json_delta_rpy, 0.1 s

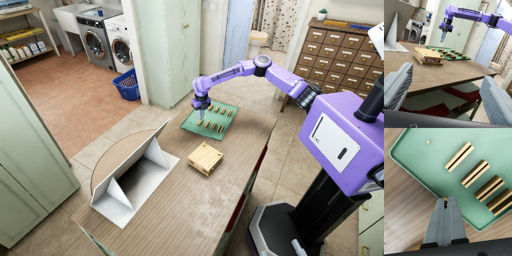R 541 -455 112, 0 0 -100, -96 -29 0, 2. L 467 284 162, 8 -100 6, -99 -7 13, 94. Base. Camera 771 449 868, -14 -73 -67, -98 20 -1

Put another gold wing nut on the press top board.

{"right": {"position": {"x": 2.7, "y": 22.4, "z": 2.0}, "rotation": {"roll": 0.2, "pitch": 0.1, "yaw": 6.0}, "grip": 0.00}}
